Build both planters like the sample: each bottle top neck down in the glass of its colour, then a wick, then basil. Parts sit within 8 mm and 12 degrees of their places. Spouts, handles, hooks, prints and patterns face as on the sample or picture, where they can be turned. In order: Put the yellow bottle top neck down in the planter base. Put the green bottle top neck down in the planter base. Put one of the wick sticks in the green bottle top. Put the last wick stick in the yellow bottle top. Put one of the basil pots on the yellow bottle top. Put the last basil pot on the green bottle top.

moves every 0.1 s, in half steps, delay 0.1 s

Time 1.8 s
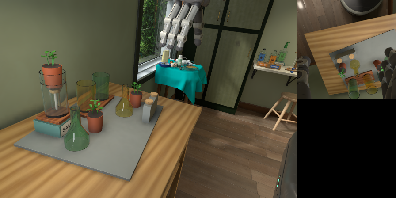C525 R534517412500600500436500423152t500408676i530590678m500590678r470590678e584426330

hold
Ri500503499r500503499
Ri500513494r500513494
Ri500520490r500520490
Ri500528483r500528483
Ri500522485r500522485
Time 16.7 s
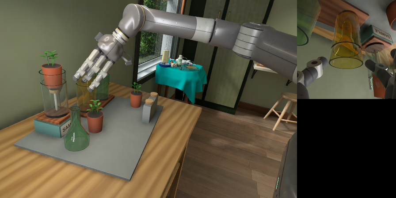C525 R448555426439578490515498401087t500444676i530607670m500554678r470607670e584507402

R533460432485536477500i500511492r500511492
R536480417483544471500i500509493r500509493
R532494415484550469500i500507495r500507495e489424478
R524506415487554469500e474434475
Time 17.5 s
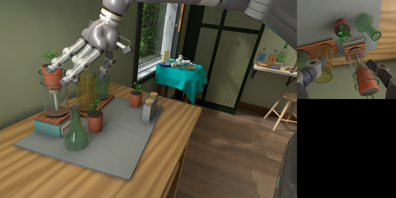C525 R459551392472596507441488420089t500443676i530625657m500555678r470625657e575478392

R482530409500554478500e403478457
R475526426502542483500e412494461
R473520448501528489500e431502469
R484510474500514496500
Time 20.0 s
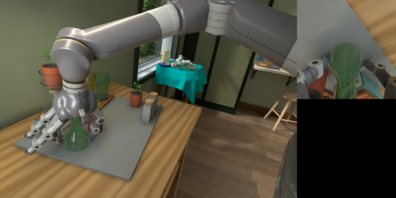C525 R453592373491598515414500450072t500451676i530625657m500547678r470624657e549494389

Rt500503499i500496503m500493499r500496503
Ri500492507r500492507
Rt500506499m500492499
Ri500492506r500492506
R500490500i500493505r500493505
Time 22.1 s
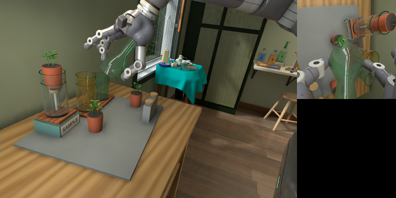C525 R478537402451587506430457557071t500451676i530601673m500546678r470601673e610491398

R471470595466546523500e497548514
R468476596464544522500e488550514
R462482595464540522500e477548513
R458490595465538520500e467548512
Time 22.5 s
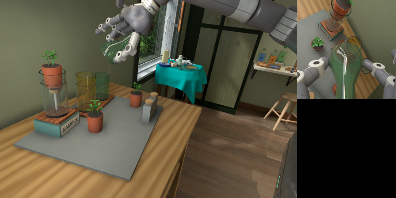C525 R471531423438578502462467587071t500451676i530601673m500546678r470601673e607502401

R455498596466536518500e459548510
R454508593468532517500e451546508
R454520589471526517500e448546505
R458528577477520513500e447542502
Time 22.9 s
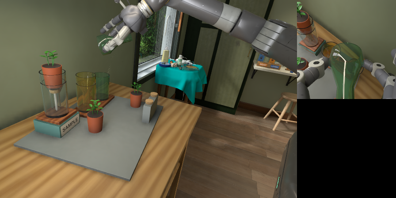C525 R462531445428569500489489599071t500451675i530601673m500546678r470601673e595512404

R464530560484516510500
R477524535490510506500
R491510513
hold
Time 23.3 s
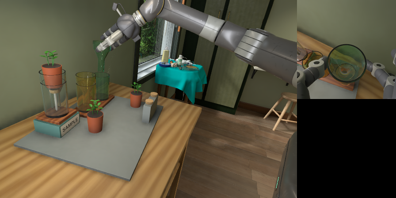C525 R455537456423564498499501600071t500451675i530601673m500546678r470601673e588516404

hold
hold
hold
hold
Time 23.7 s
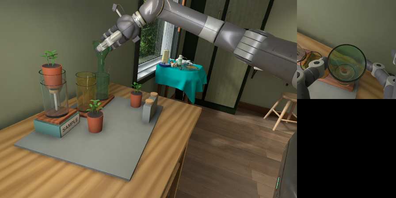C525 R455537456423564499499500600071t500451675i530601673m500546678r470601673e588516404

hold
R498522499501500498500t500506500i500497501m500490499r500497501
R496548498502500496500t500507500i500496502r500496502
R494568499500500496500i500495502r500495502
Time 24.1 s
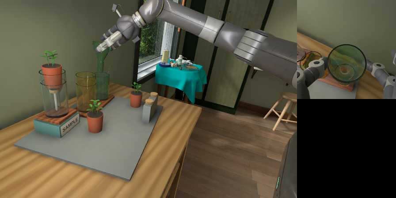C525 R455541456424565500499500600071t500451676i530600674m500545678r470600674e588518404

R496574500500500496500m500490499
R498574499i500497501r500497501e497540501
R501566498e503544499
R500548500e504534497
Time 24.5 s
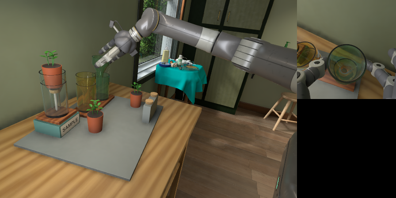C525 R454557456426567499499500600070t500452676i530595675m500546678r470595675e588526404

R500532500
R501520498
R501516498
R502508501
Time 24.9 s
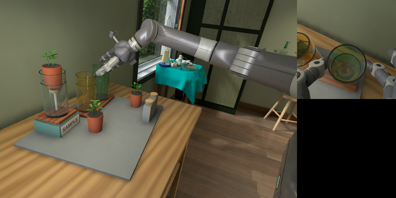C525 R454564456426567500499500600070t500452676i530595676m500546678r470595676e588530403

hold
hold
hold
Rt500504500m500495500
R498498499t500501500m500500501
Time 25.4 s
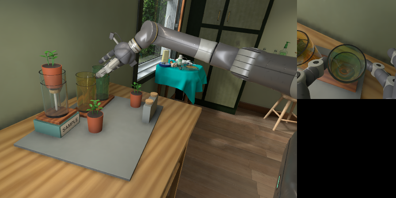C525 R454564456426567500499500600070t500451676i530595676m500545678r470595676e588530403

R498496499t500499500m500501500
R500494500
R500484500
R502474501i500502499r500502499
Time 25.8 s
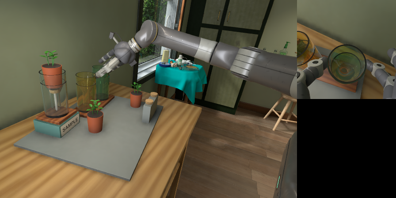C525 R454563456426567500499500600073t500450676i530595676m500547678r470595676e588528403

R507464499t500486500i500529482m500496499r500529482
R519460498499496497500t500491500i500524486m500489498r500524486
R545470492500490496500t500499500i500511493m500480497r500511493
R570488487502484496500t500509500i500494504r500494504e553498503
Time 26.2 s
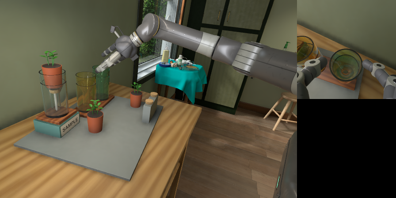C525 R457556456426568498497500600075t500442676i530617663m500541677r470618663e592523404

R592502482502476496500t500501499i500508494m500516501r500508494e568508499
R600508477503468495500t500499499i500510492m500524502e567502496
R602512476503464495500i500510492m500521501e558500496
R603516475500462496500m500507500e552496495
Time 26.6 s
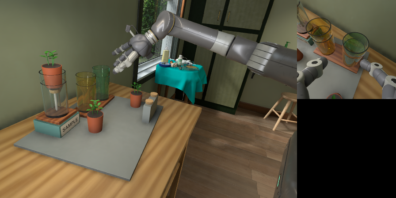C525 R478556451430570487478497598083t500445676i530622660m500551678r470623659e607525403

R603518475497464496500i500504496r500502498e551498493
R602518472496468498500i500502498e551498493
R602520472496474498500e561504487
R599524475496482498500i500503497r500503497e562510485
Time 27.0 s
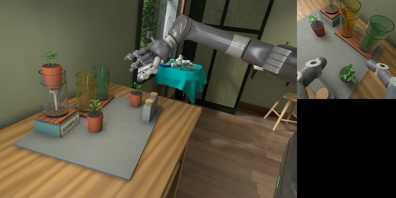C525 R500560444436571470455498589087t500444676i530623659m500554678r470623659e620525400

R580524481496490498500
R558524487
R531516496
hold
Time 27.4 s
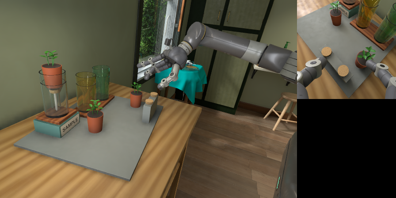C525 R516565440438571465450499587087t500444676i530623659m500554678r470622659e630527397

R500500500
hold
R500504500t500504500i500502498m500496500r500502498
R500522500504506502500t500512500m500488500
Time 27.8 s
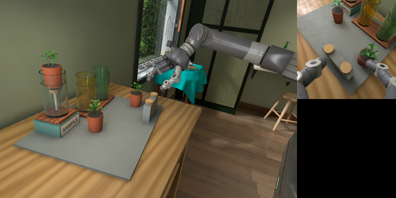C525 R517565440439571465450500586087t500444676i530622659m500554678r470622659e630527397

R499542497509510505500t500512500m500488500
R500542496506508505500t500512500m500488500e523542485
R501534498t500512500m500488500e509532491
R499526502t500502500m500496500e502516496
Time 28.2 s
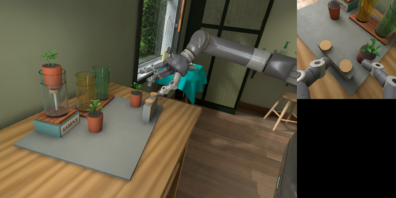C525 R516573440435570471455495589061t500456676i530621660m500541678r470621660e634535394

R500518500t500509498i500501499m500486497r500501499e501508498
Rt500505500i500503497m500496500r500503497e501506498
R500502500t500508499i500502498m500489498r500502498
R500500500t500501501i500504496m500502501r500504496
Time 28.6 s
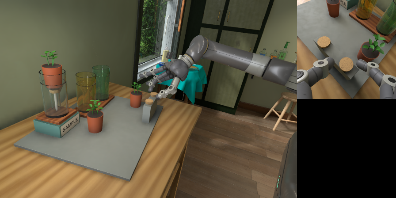C525 R516576440435570471455495589044t500464675i530621661m500531677r470620661e634536394

Rt500500501i500505496m500503501r500505496
Rt500502501m500498501
Rt500511500m500489500
Rt500512500m500489500
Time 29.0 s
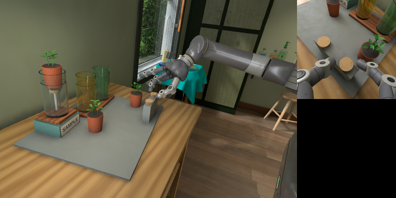C525 R516576440435570471455495589040t500466676i530624658m500530678r470624658e634536394

Rt500502499i500499500m500498499r500499500
Rt500502499i500496504m500497499r500496504
Ri500493506m500496498r500493506
Rt500504499i500492506m500494499r500492506
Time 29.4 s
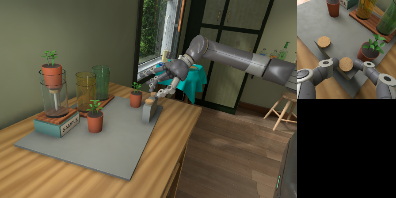C525 R516576440435570471455495589029t500472676i530623659m500524678r470623659e634536394

Ri500493506r500493506
R500498500i500493505r500494505
R500484500i500494504r500494504
R500466500i500498501r500499500
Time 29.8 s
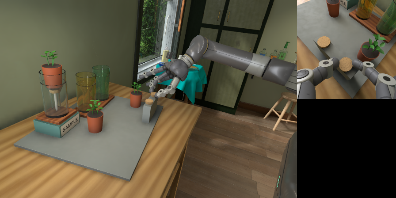C525 R516576440435570471455495589027t500472675i530613666m500523678r470615666e634535394

R500440500i500498501
R498418499i500498501r500498501e496458507
R491412500501504498500e495456506
R477420501500510496500e490456506
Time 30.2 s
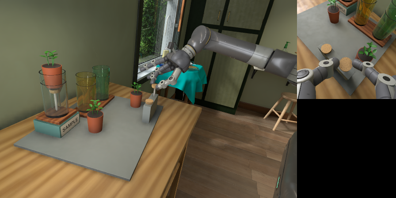C525 R516561440435571471455495589026t500473675i530610668m500522678r470612667e634526395

R448434505502520492500e474456511
R421446509501532489500e455456517
R406456512501542489500e451458515
R401462517502548492500e445460514
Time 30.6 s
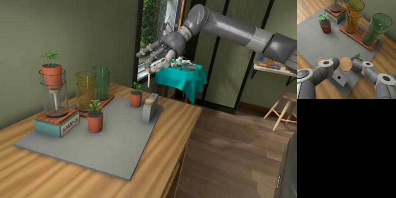C525 R503548442436575484473497596026t500473675i530609668m500522678r470610668e625516399

R401462521503554495500e439460513
R401464521501556498500e436460510
R400464523502554505500e432468510
R401470525502552510500
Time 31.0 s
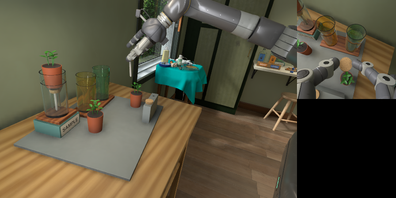C525 R482539448438578509512498599025t500473675i530609668m500522678r470609668e610507402

R401476525503548513500
R404482525503542513500
R418492519503530511500e428494499
R438502511503520508500e446510499
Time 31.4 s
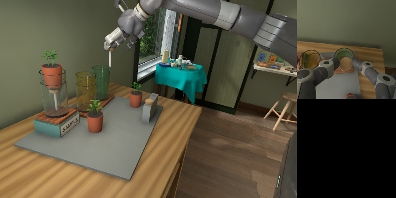C525 R460534454439573530544500590025t500473675i530609668m500522678r470609668e593503402

R468504506e470510500
R490502502e491500500
hold
hold
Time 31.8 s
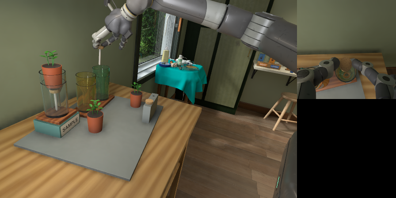C525 R454534455439571535549500587025t500473675i530609668m500522678r470609668e589504402

R501526503
R503554504
R503570504
R502570501e506542505
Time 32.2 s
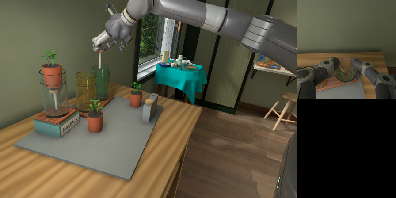C525 R454542455439571535549500587025t500473675i530609668m500522678r470609668e591508403

R502554501e507538504
R502536501
R500524500
R499518497
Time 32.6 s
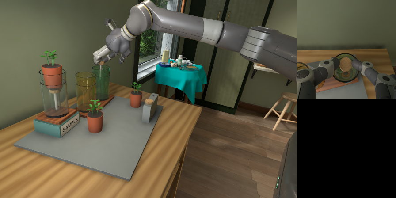C525 R455553456439571535549500587025t500473675i530609668m500521678r470609668e591514404

hold
R500502500
hold
R500500500
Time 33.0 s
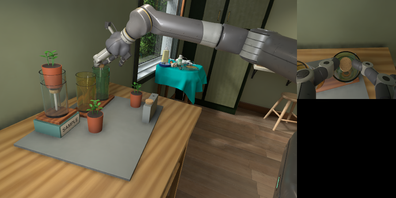C525 R455555456439571535549500587025t500473675i530609668m500521678r470609668e591515404

Rt500502500
Rt500501500m500499500
R500498500t500499500m500501500
R500496500t500497500m500502500
R500494500t500496500m500504500
R501488498t500495500m500505500
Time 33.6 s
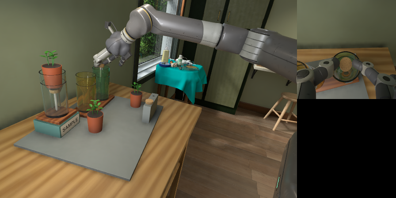C525 R455554456439571535549500587028t500472675i530609668m500523678r470609668e591514404

R505482496t500494500i500507495m500509500r500507495
R520482488i500511492r500511492
R537488476i500511492r500512491
R560498463i500509494r500509493e568502499
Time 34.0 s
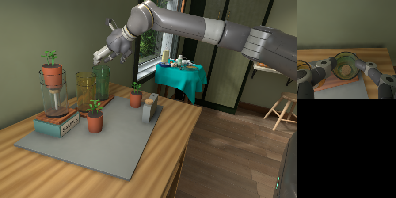C525 R458551453439571535549500587042t500466676i530617663m500531678r470617663e596512404

R577508452i500506495m500501500e581506497
R584514447498500499500r500503497e588502491
R585518445497500496500e588504487
R585522445496500495500i500501499
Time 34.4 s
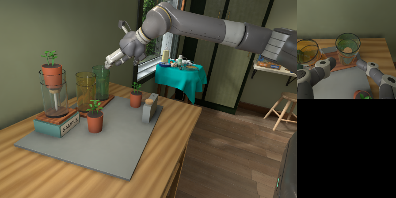C525 R474553442439571535550500587044t500465676i530624658m500532678r470623658e616513401

R586524448497500494500
R586524448497498494500
R586526448495498493500e577504472
R585530449495500493500e576510470
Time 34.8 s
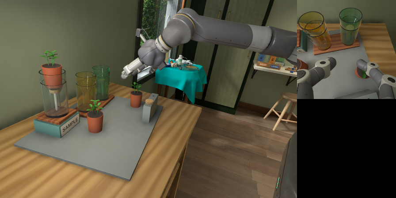C525 R493558430442574534550500587044t500465676i530624657m500533678r470624657e634513396

R580530454
R567526462497500496500
R549520471
R523512485
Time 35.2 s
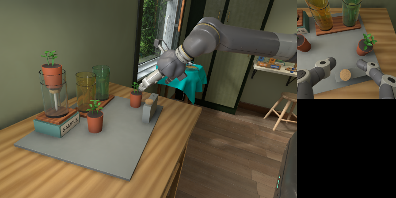C525 R509564420444576533550500586044t500465676i530624657m500533678r470624657e647515388

R506504497
hold
R500500500
R500504500501500498500
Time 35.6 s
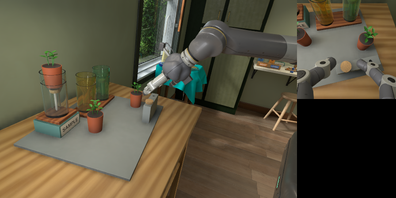C525 R511565419444576532550500587044t500465676i530624657m500533678r470624657e648515388

R500524500505504496500
R498542499508508493500
R497542496506506497500
R499534497503504499500
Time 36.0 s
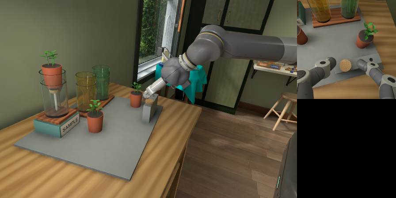C525 R511571419448577537553495585044t500465676i530624657m500533678r470624657e645515390

R503526499
R500518500
R500510500
hold
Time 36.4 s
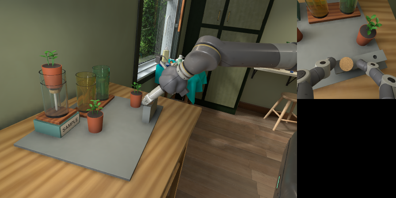C525 R511576419448576538554495584044t500465676i530624657m500533678r470624657e645517390

hold
hold
Rt500508500m500492500
Rt500511500m500489500
Rt500511500m500489500
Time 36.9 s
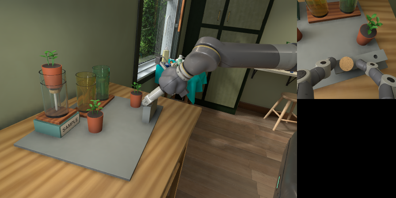C525 R511576419448577538554495584034t500470676i530624657m500527678r470624657e645517390

Rt500502499i500499501m500497499r500499502
Rt500501499i500495505m500499499r500496504
Ri500493506r500493505
Rt500502499i500493506r500493506
